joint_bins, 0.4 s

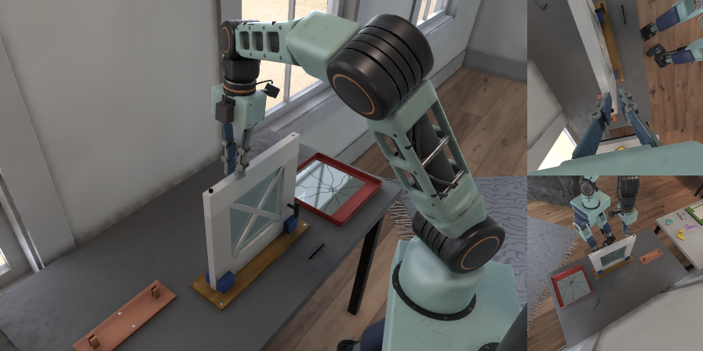R joints -40 32 -77 102 38 74 64, 469 -109 383, 4 7 -100, -93 36 -1, 17. Torso joints 383. Base. Camera 190 581 934, 23 -76 -61, -95 -31 2

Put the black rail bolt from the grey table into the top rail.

174 104 133 147 126 132 78 32 128 128 128 128
